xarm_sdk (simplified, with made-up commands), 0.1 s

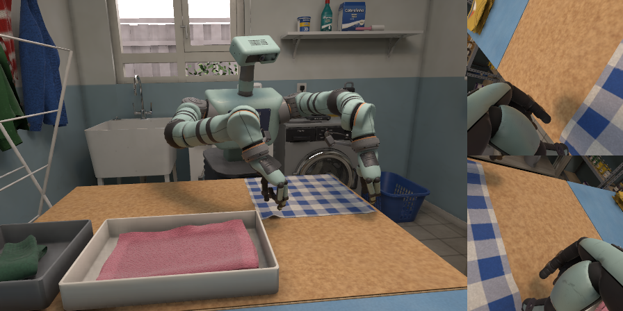R 707 -124 871, -22 5 -97, 90 39 -18, 18, tips 13 18 104, 13 61 105, 5 37 62. L 739 125 868, -18 26 -95, -93 27 25, 19, tips 13 -18 105, 13 -61 105, 5 -36 62. Base. Camera 1312 -383 1161, -93 25 -25, 26 96 -2
right.set_servo_cartesian([707.2, -123.9, 871.3, -169.4, -7.6, 112.2])
right.set_gripper_position(191)
right.move_thumb(12.8, 18.1, 104.3)
right.move_index(12.9, 61.1, 105.3)
right.move_middle(5.3, 36.5, 62.3)
left.set_servo_cartesian([738.6, 125.1, 868.1, 165.2, 11.1, -108.9])
left.set_gripper_position(195)
left.move_thumb(12.8, -17.5, 104.6)
left.move_index(12.8, -61.0, 105.3)
left.move_middle(5.3, -36.2, 62.0)
base.move(0.0, 0.0, 0.0)

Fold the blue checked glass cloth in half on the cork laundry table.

right.set_servo_cartesian([685.1, -121.4, 894.1, -174.8, -5.9, 113.4])
right.set_gripper_position(197)
right.move_thumb(13.0, 17.5, 104.3)
right.move_index(12.4, 60.5, 105.5)
right.move_middle(5.3, 36.6, 62.4)
left.set_servo_cartesian([713.9, 130.6, 893.4, 171.9, 8.0, -107.5])
left.set_gripper_position(201)
left.move_thumb(12.9, -16.9, 104.6)
left.move_index(12.7, -61.2, 105.3)
left.move_middle(5.2, -35.9, 61.5)
base.move(-0.1, 0.2, 0.0)
